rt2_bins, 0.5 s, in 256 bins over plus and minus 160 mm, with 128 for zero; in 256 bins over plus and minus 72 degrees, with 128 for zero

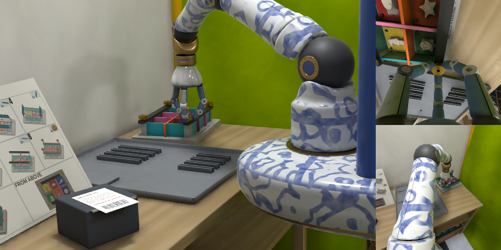R 554 -344 883, 0 1 -100, -96 27 0, 22, tips 0 -18 146, 16 9 146, -18 10 146. Base. Camera -246 1245 1286, 44 -87 -24, -90 -44 -4

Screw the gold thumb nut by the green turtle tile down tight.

0 128 128 128 128 128 128 192 128 119 130 138 133 130 120 132 130 128 128 128
